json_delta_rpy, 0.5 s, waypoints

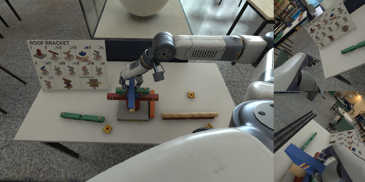R 427 -176 977, -1 0 -100, 49 87 0, 19, tips 14 30 124, 24 64 125, 6 64 125, -10 43 56, -22 42 51. L 430 351 1044, 0 0 -100, -94 34 0, 96, tips 15 12 123, 21 -106 124, 4 -106 125, -13 -107 122, -28 -104 102. Base. Camera 114 -34 1437, 51 -27 -82, -47 -88 0

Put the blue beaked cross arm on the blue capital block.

{"right": {"position": {"x": -1.1, "y": -1.1, "z": -12.0}, "rotation": {"roll": -0.5, "pitch": -0.9, "yaw": -0.5}, "grip": 0.04, "thumb": {"thumb_x": 1.5, "thumb_y": 14.5, "thumb_z": -4.2}, "index": {"index_x": -1.0, "index_y": -7.8, "index_z": -2.2}, "middle": {"middle_x": -0.5, "middle_y": -6.5, "middle_z": -3.3}, "ring": {"ring_x": -0.3, "ring_y": -0.6, "ring_z": 0.2}, "little": {"little_x": 0.5, "little_y": -0.4, "little_z": 0.3}}, "left": {"position": {"x": -0.4, "y": 0.1, "z": 0.2}}, "base": {"forward": 0.1, "left": 0.2, "turn_left": 0.0}}
